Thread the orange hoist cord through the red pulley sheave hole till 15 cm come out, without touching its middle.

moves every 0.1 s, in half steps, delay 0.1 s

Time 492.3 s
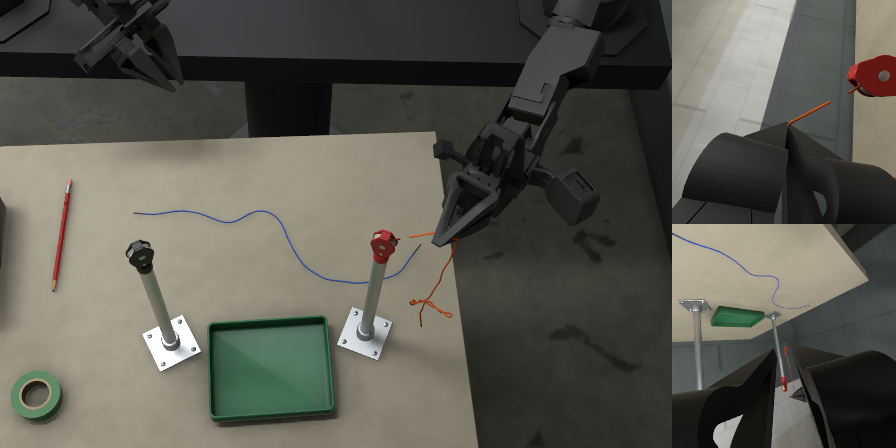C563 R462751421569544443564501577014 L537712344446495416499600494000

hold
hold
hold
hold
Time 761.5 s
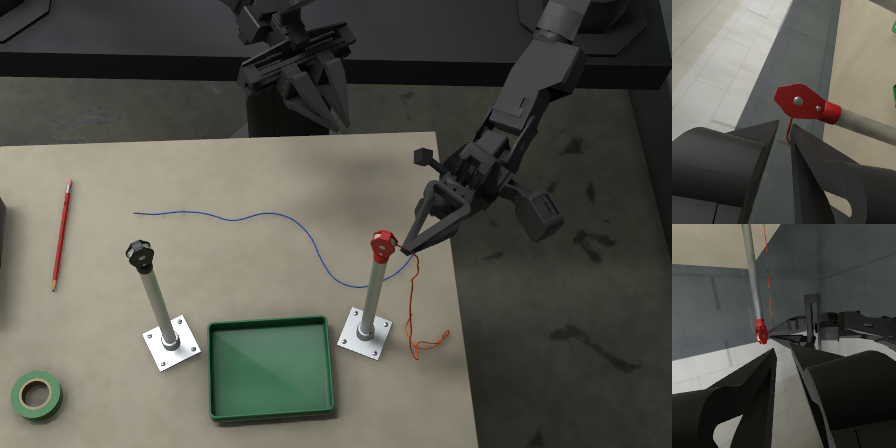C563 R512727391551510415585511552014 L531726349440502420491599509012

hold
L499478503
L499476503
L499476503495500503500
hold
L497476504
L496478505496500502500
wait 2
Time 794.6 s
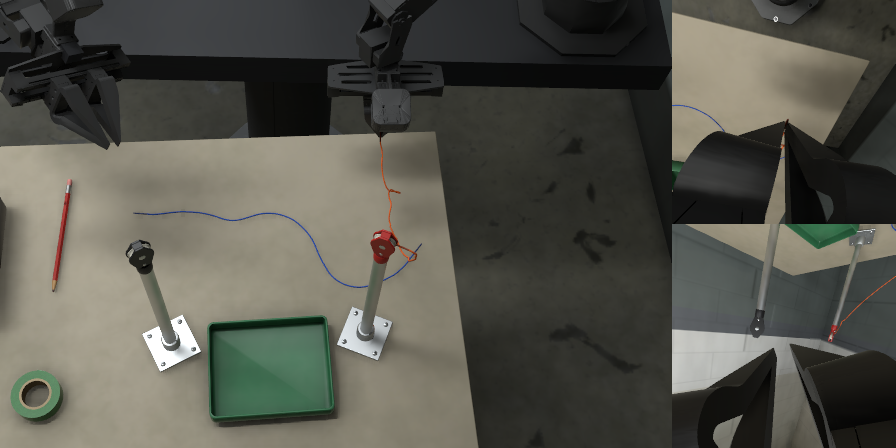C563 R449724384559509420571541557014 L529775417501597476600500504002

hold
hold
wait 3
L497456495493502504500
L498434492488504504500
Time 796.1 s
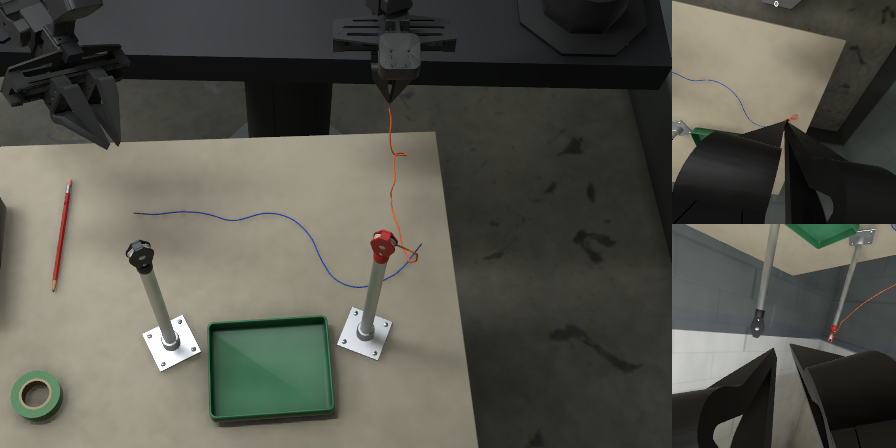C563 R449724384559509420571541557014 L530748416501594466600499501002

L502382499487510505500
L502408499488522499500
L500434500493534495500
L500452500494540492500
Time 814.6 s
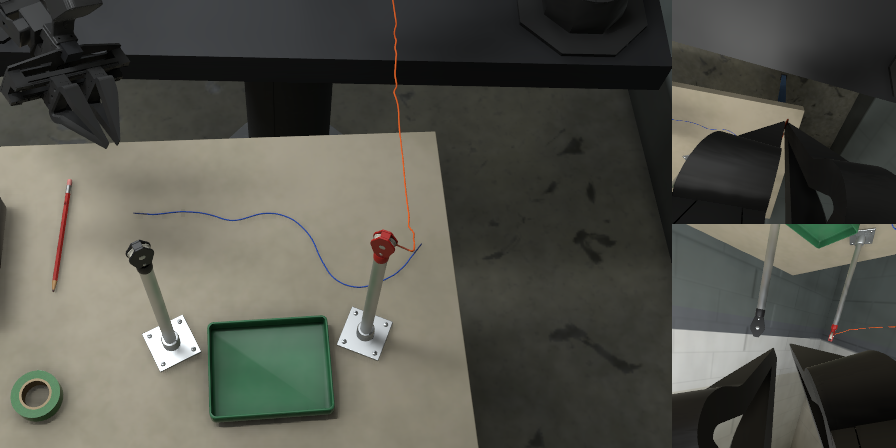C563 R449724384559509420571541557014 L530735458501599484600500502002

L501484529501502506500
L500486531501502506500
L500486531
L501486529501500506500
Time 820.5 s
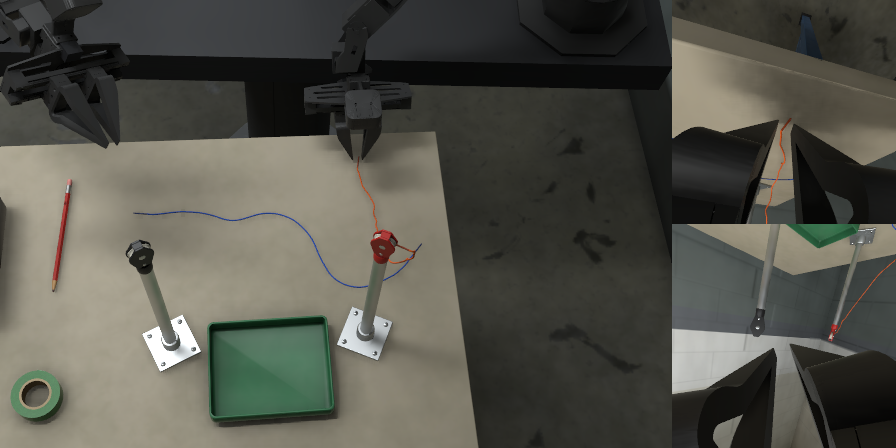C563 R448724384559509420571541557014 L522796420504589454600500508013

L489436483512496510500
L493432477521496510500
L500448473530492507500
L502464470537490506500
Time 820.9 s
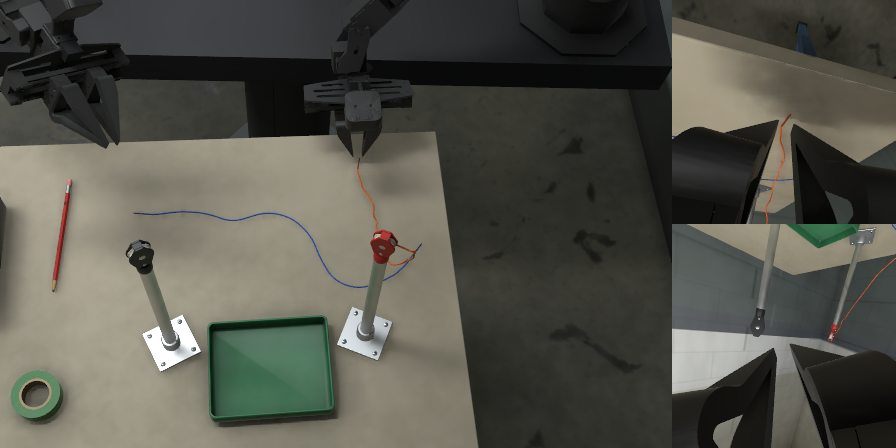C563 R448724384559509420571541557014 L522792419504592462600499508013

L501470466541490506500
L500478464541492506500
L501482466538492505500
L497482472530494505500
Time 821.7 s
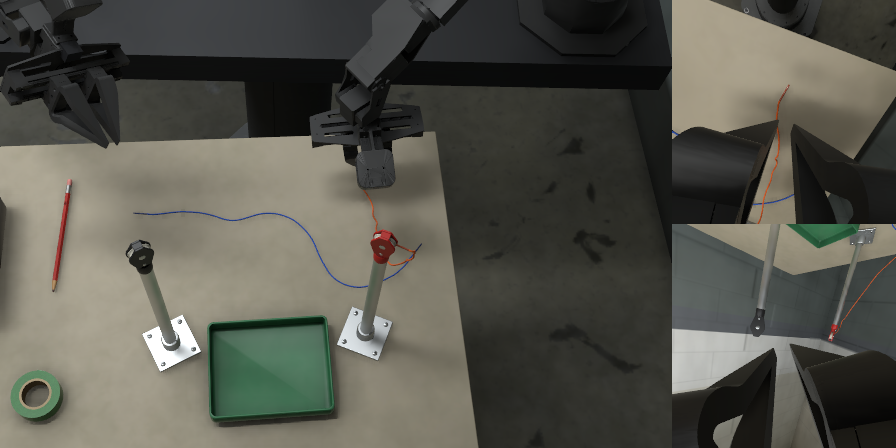C563 R448724384559509420571541557014 L524789412504600496599496513013

hold
hold
hold
hold
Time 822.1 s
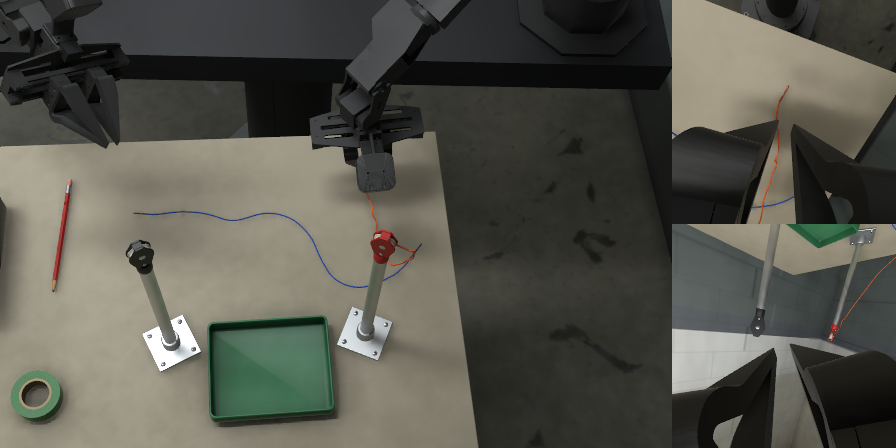C563 R448724384559509420571541557014 L524789412504600498599496513013

hold
hold
hold
hold
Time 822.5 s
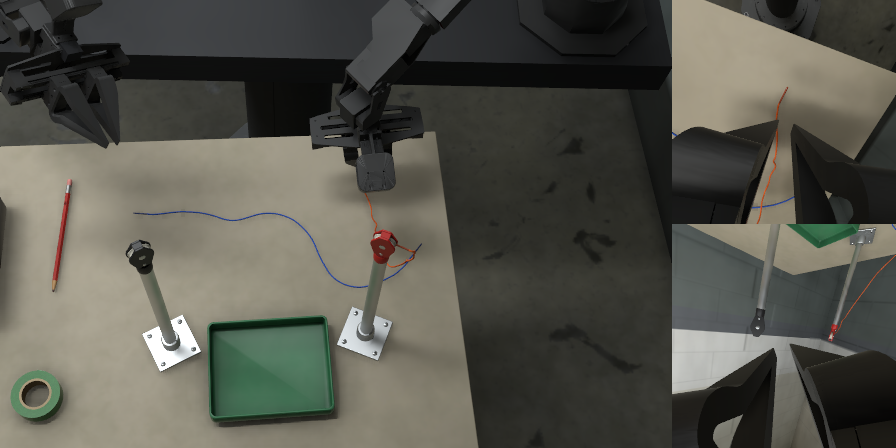C563 R448724384559509420571541557014 L524789412504600498599496513013

hold
hold
hold
hold
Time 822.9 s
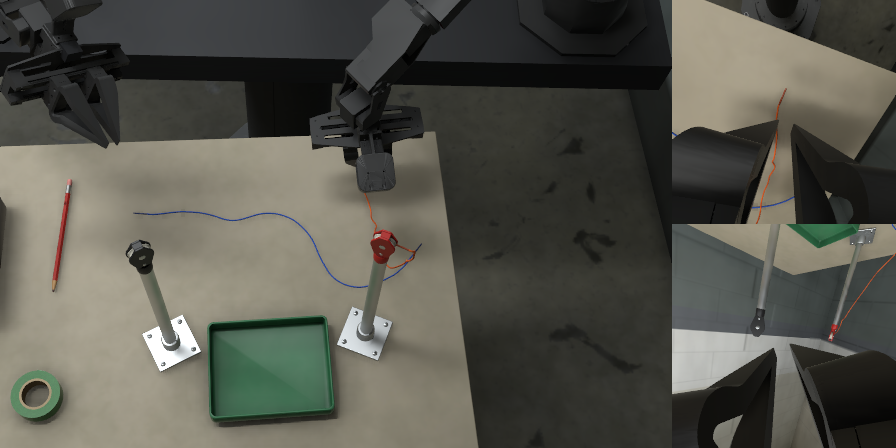C563 R448724384559509420571541557014 L524789412504600498599496513013

hold
hold
hold
hold
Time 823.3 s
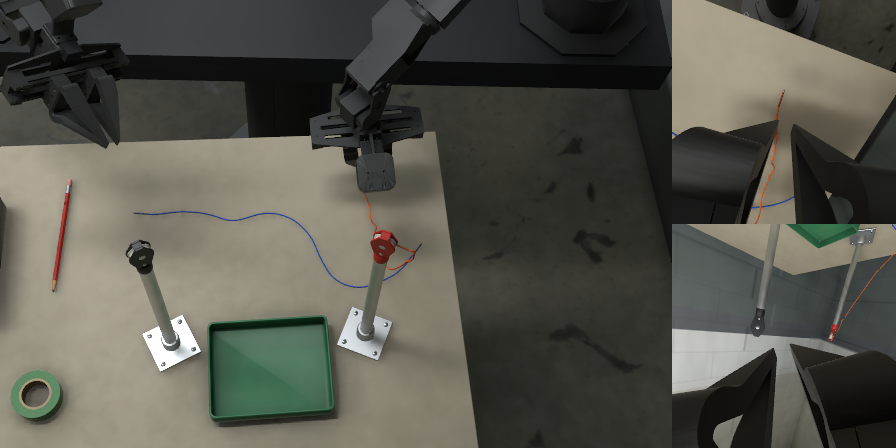C563 R448724384559509420571541557014 L524789412504600498599496513013

hold
hold
hold
hold
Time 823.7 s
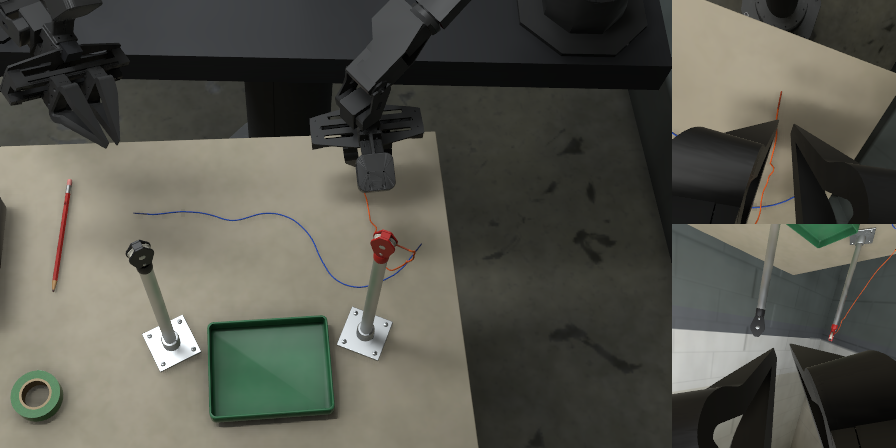C563 R448724384559509420571541557014 L524789412504600498599496513013

hold
hold
hold
hold
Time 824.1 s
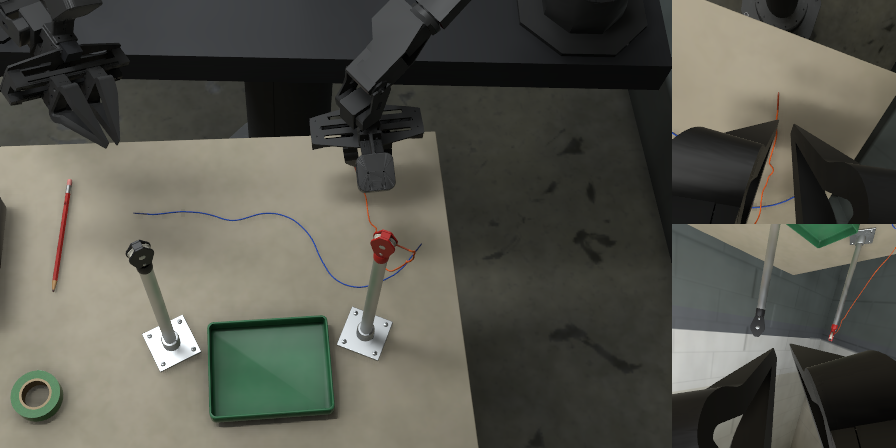C563 R448724384559509420571541557014 L524789412504600498599496513013

hold
hold
hold
hold
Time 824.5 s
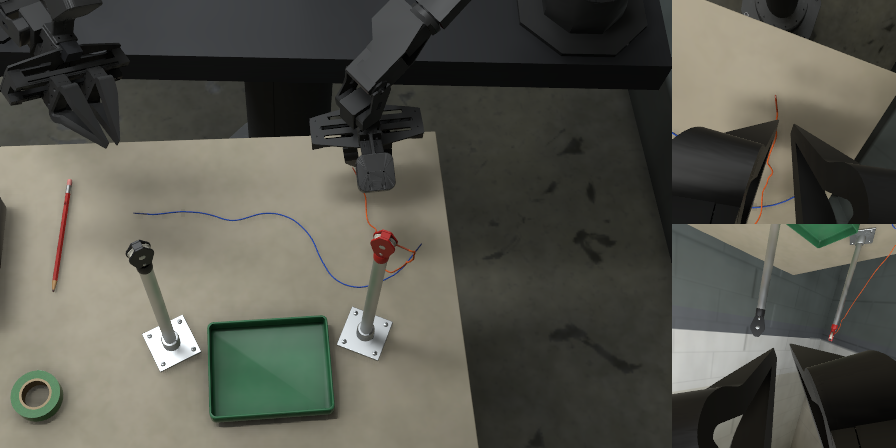C563 R448724384559509420571541557014 L524789412504600498599496513013

hold
hold
hold
hold
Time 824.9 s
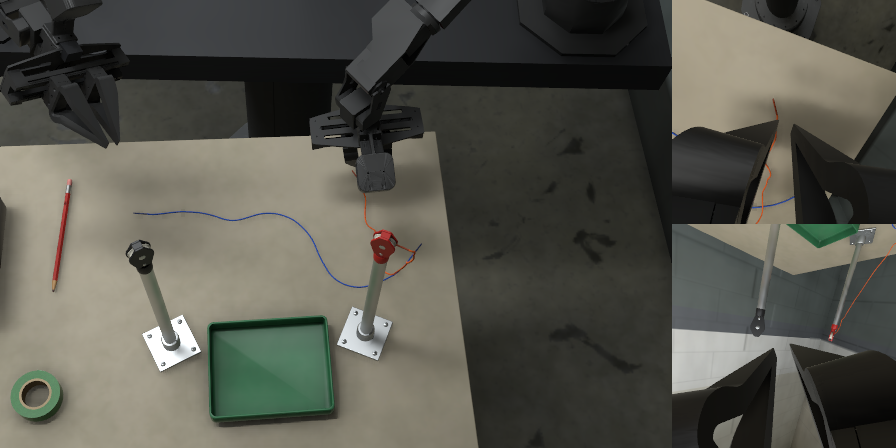C563 R448724384559509420571541557014 L524789412504600498599496513013

hold
hold
hold
hold
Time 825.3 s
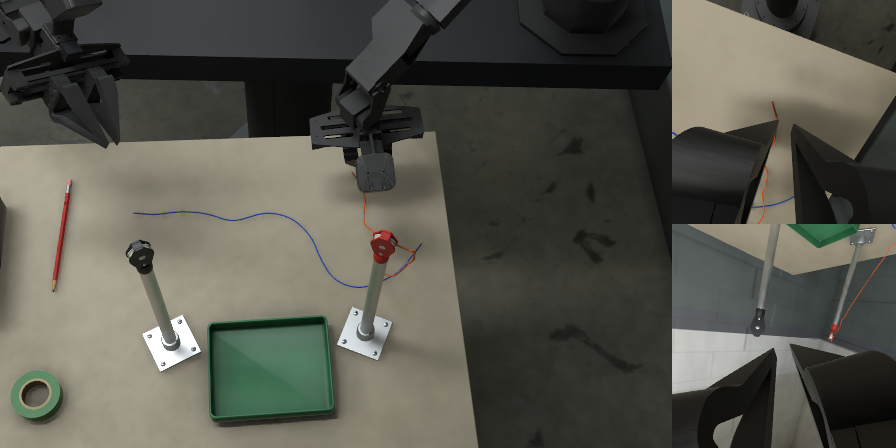C563 R448724384559509420571541557014 L524789412504600498599496513013

hold
hold
hold
hold
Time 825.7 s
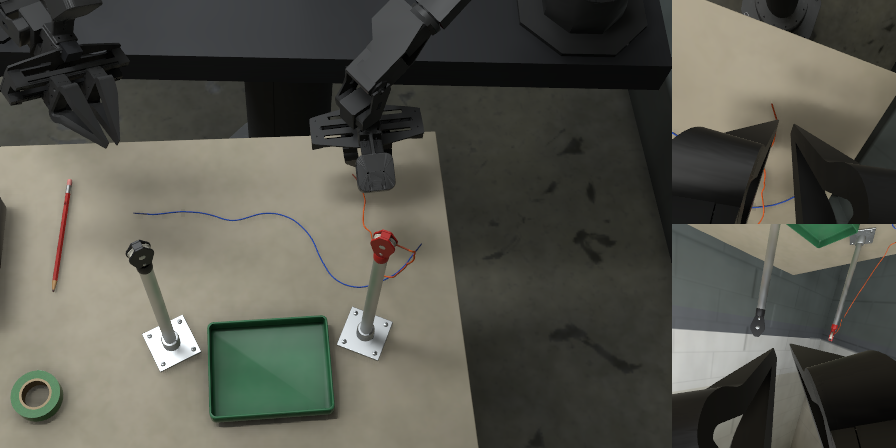C563 R448724384559509420571541557014 L524789412504600498599496513013

hold
hold
hold
hold
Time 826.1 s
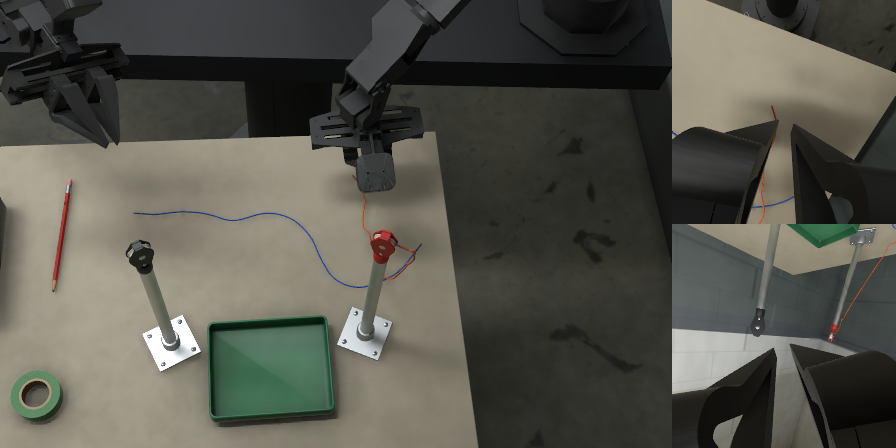C563 R448724384559509420571541557014 L524789412504600498599496513013

hold
hold
hold
hold
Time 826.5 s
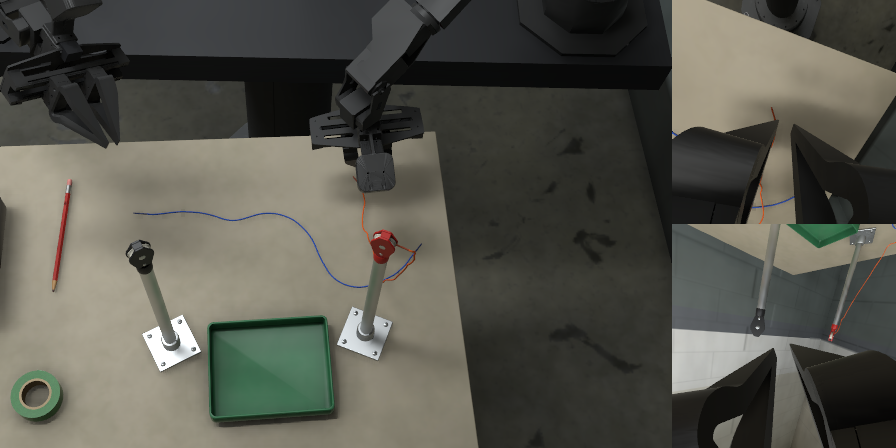C563 R448724384559509420571541557014 L524789412504600498599496513013

hold
hold
hold
hold
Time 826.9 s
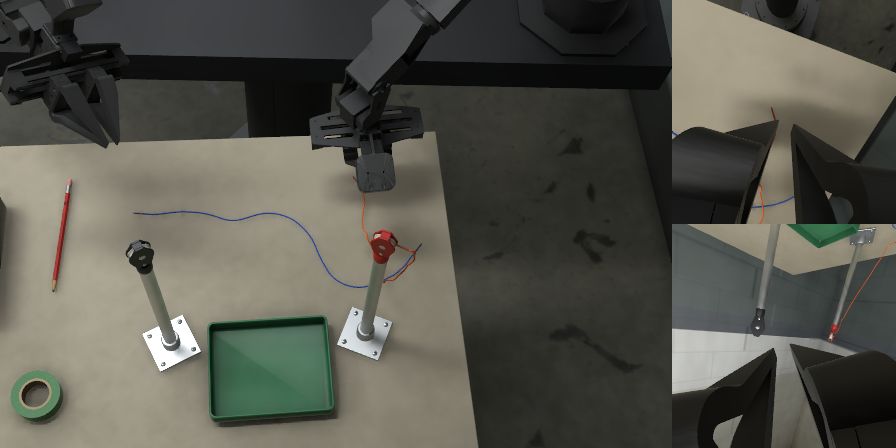C563 R448724384559509420571541557014 L524789412504600498599496513013

hold
hold
hold
L495488494
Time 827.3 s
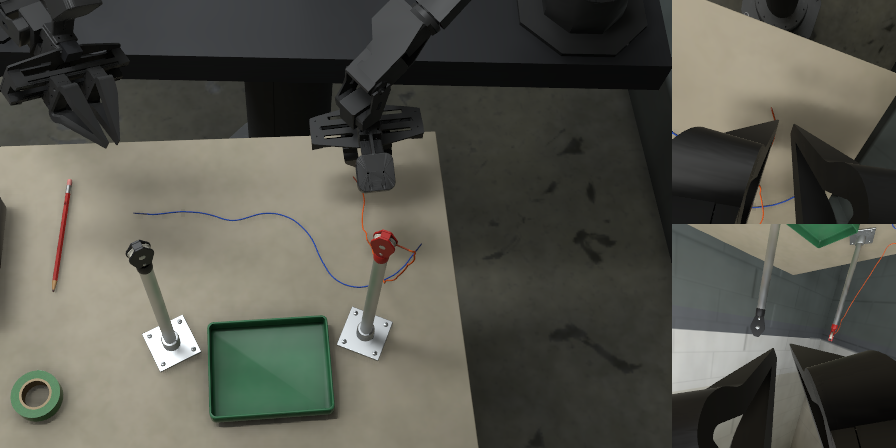C563 R448724384559509420571541557014 L524789412504600498599496513013

hold
hold
hold
hold
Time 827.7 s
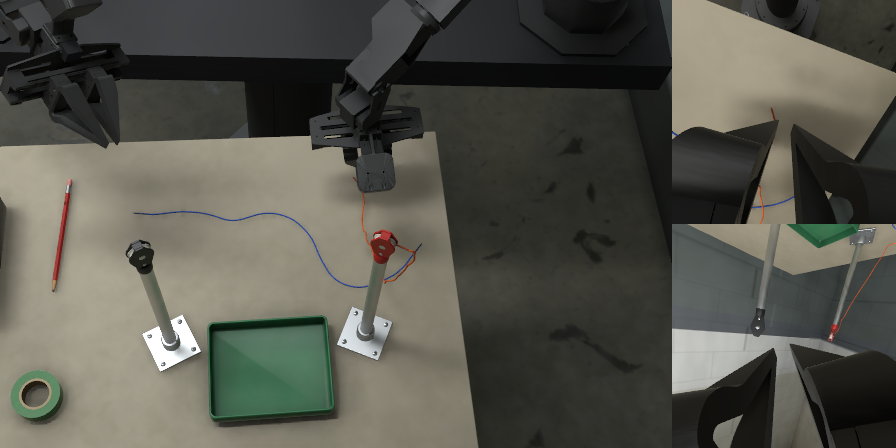C563 R448724384559509420571541557014 L524789412504600498599496513013

hold
hold
hold
hold
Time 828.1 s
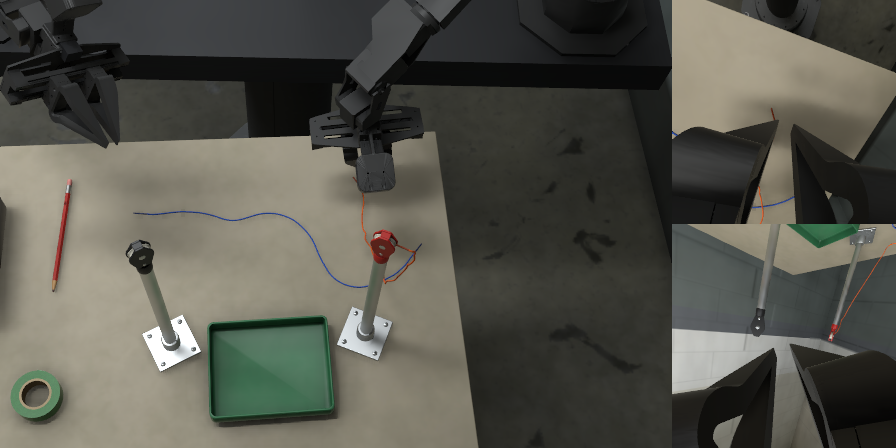C563 R448724384559509420571541557014 L524789412504600498599496513013

hold
hold
hold
hold
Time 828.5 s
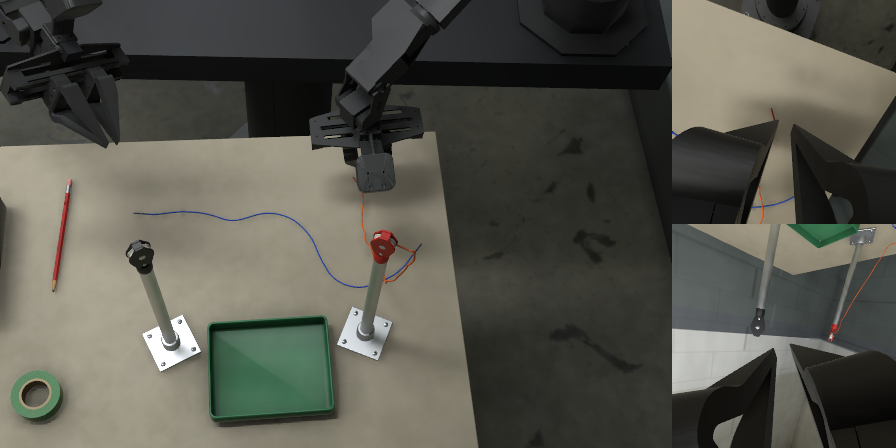C563 R448724384559509420571541557014 L524789412504600498599496513013

hold
hold
hold
hold
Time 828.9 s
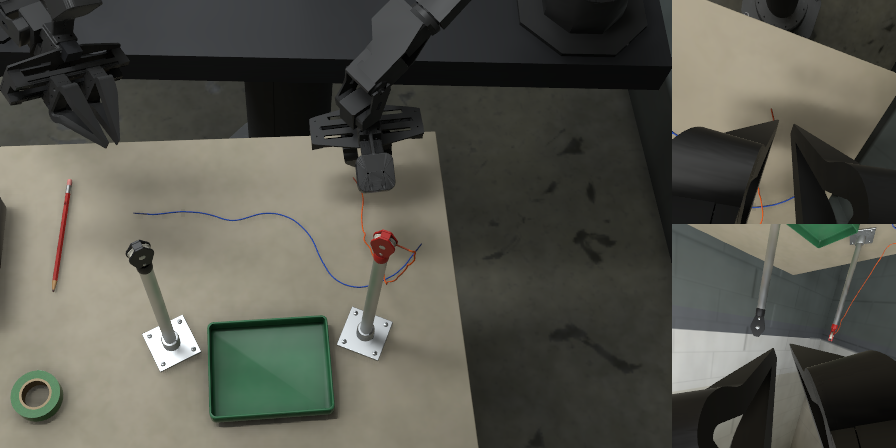C563 R448724384559509420571541557014 L524789412504600498599496513013

hold
hold
hold
hold
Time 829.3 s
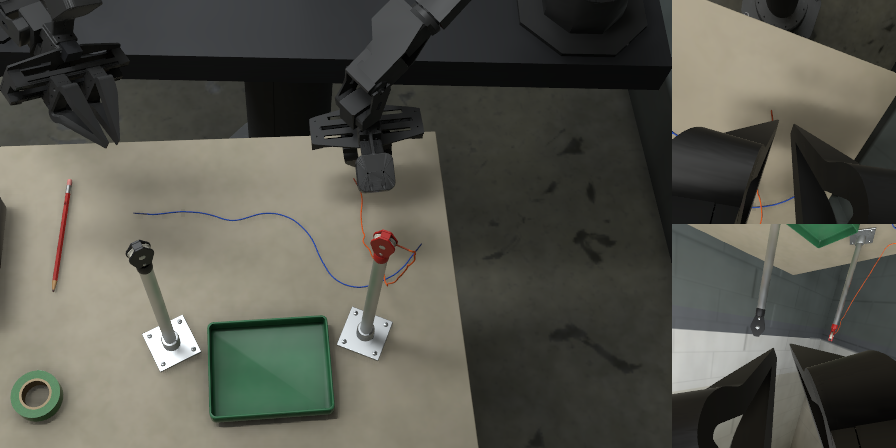C563 R448724384559509420571541557014 L524789412504600498599496513013

hold
hold
hold
hold
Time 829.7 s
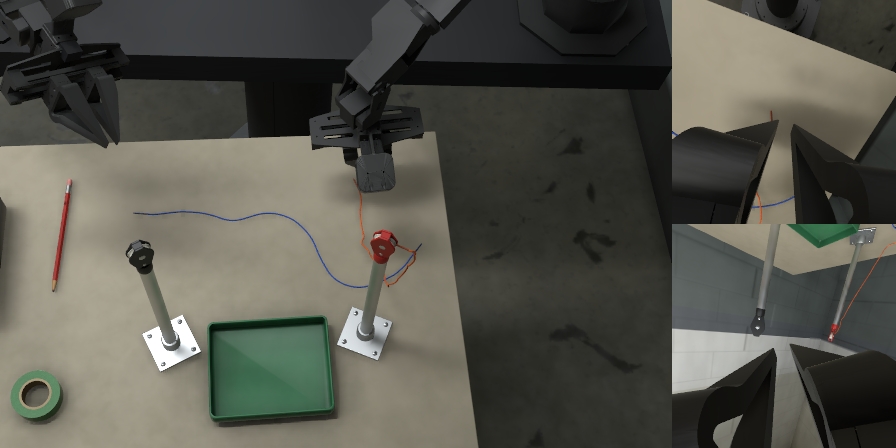C563 R448723384559509420571541557014 L524789412504600498599496513013

hold
hold
hold
hold
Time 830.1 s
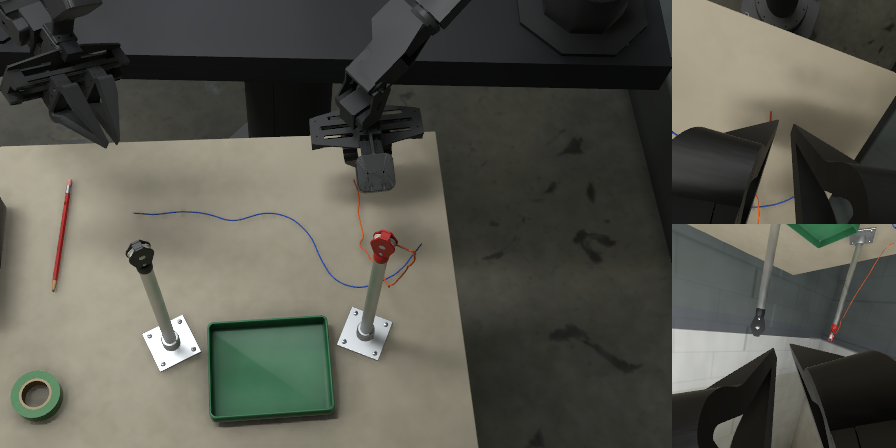C563 R448723384559509420571541557014 L524789412504600498599496513013

hold
hold
hold
hold
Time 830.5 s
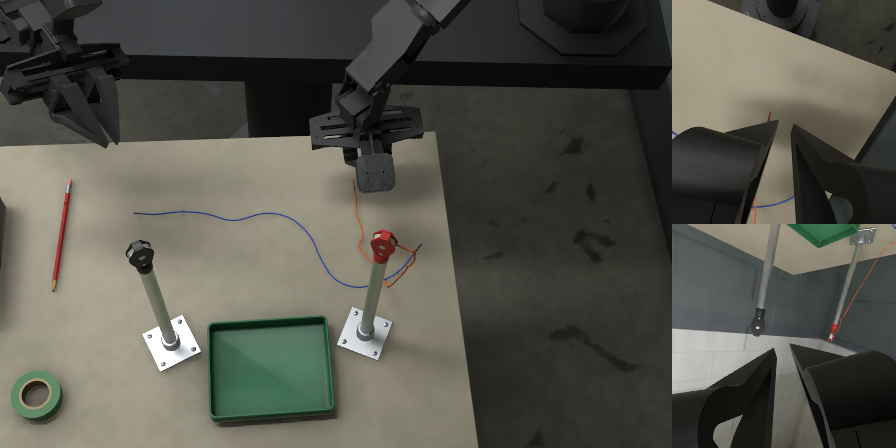C563 R448723384559509420571541557014 L524789412504600498599496513013

hold
hold
hold
L494488492
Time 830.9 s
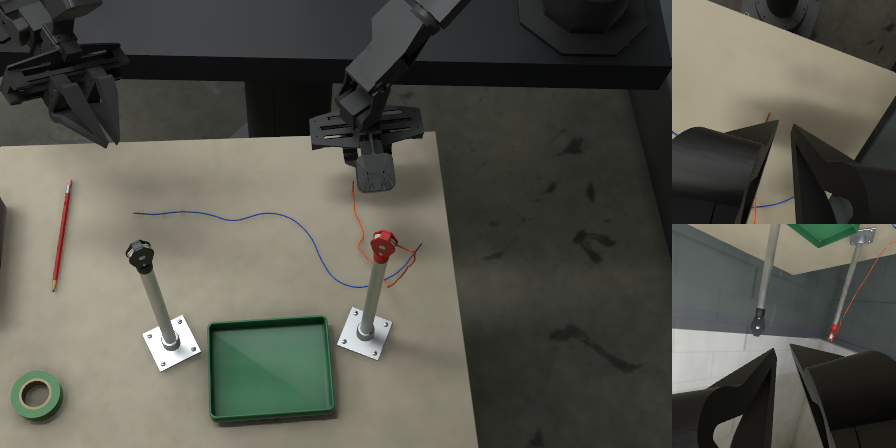C563 R448723384559509420571541557014 L524789412504600498599496513013

L494492483497498504500
L492498471498496505500
L491506455499494507500
L492512444500494509500
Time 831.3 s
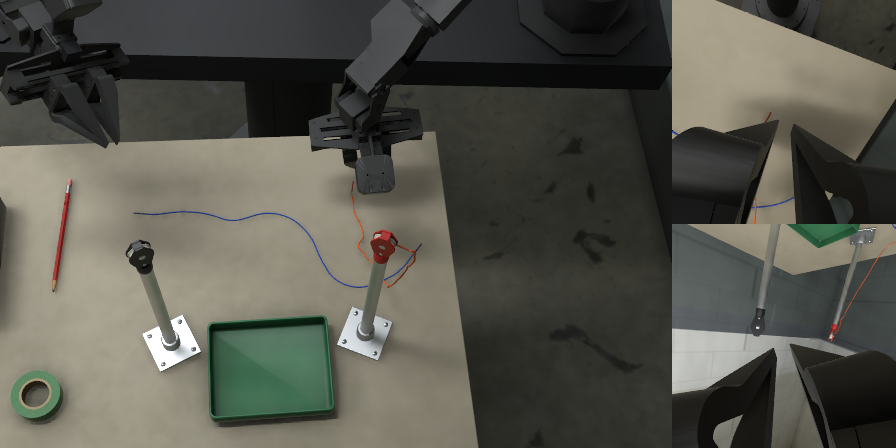C563 R448723384559509420571541557014 L524790411504600498599497514013

L494514454500494509500
L497514468
L495510482498496505500
L490506489498498505500
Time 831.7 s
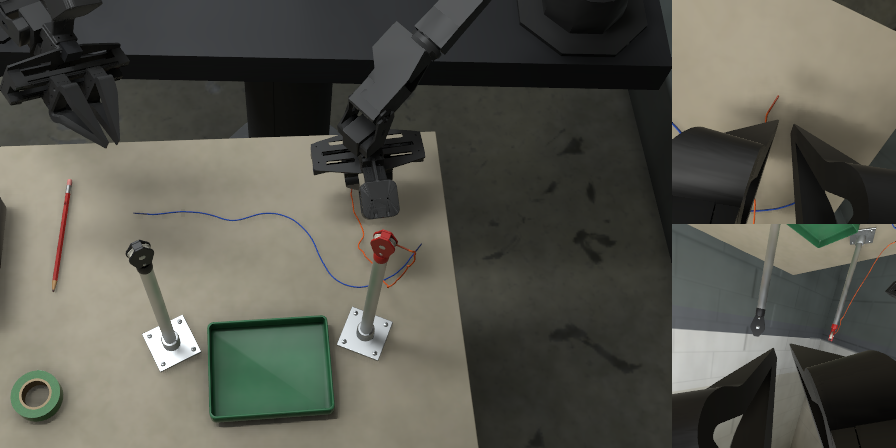C563 R448723384559509420571541557014 L524794405501600500599499517013

L492500493
hold
L494492492
hold
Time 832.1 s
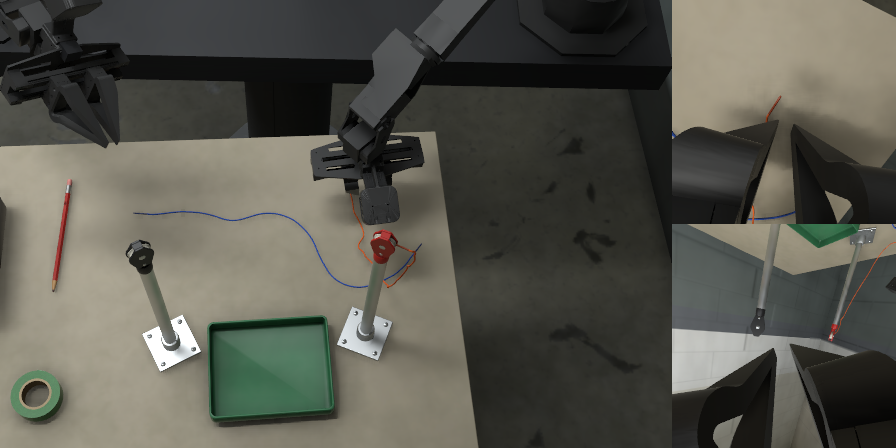C563 R448723384559509420571541557014 L524796405500600500599500517013

hold
hold
hold
hold
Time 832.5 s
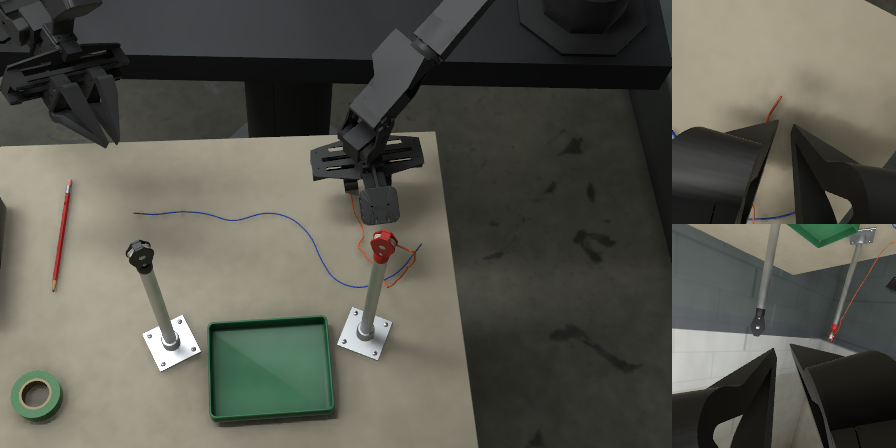C563 R448723384559509420571541557014 L524796405500600500599500517013

hold
hold
hold
hold
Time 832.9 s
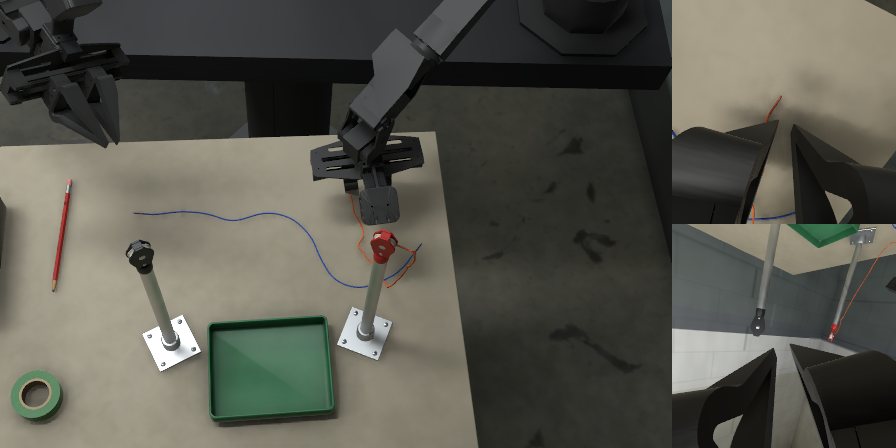C563 R448723384559509420571541557014 L524796405500600500599500517013

hold
hold
hold
hold
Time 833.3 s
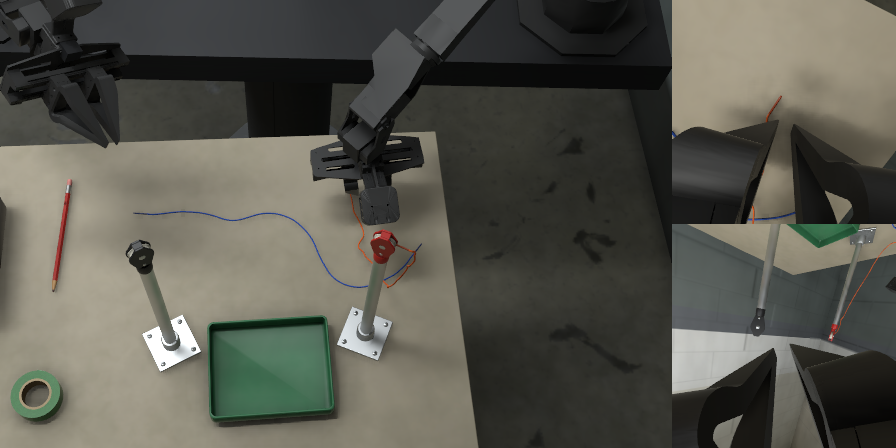C563 R448723384559509420571541557014 L524796405500600500599500517013

hold
hold
hold
hold
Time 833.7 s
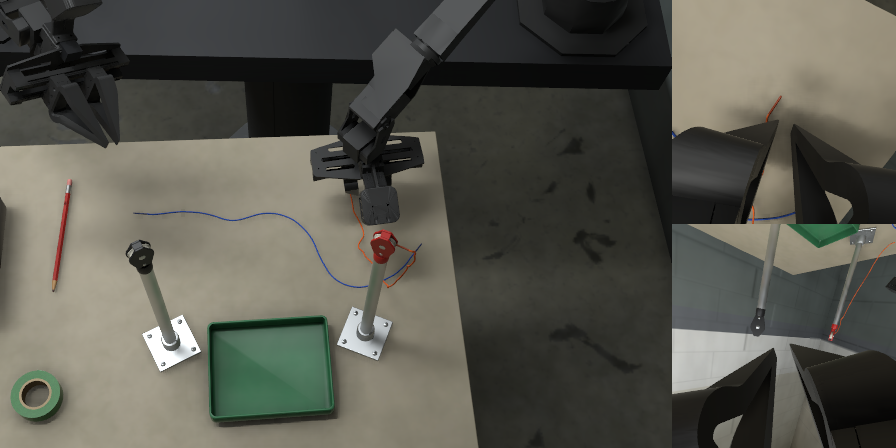C563 R448723384559509420571541557014 L524796405500600500599500517013

hold
hold
hold
hold
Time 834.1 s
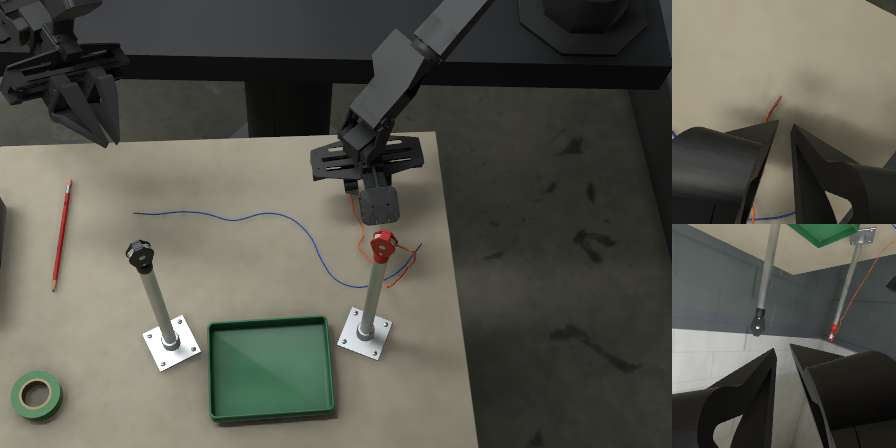C563 R448723384559509420571541557014 L524796405500600500599500517013

L490490489497498504500
L486488487497496504500
L479488481497492504500
L476486479497490504500
